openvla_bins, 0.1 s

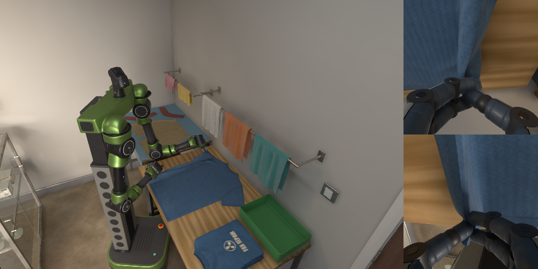R -389 328 1849, -18 66 73, 45 72 -53, 0, tips 0 -6 142, 12 6 144, -12 5 144. L 28 136 2037, 32 61 72, -38 -62 69, 0, tips 0 -1 140, 12 -1 143, -12 -2 143. Base. Camera 1349, 3 -84 -54

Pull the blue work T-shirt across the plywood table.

128 128 128 128 128 128 0 128 128 128 128 128 128 128 128 128 128 128 127 128 127 128 0 128 128 128 128 128 128 128 128 128 128 128 128
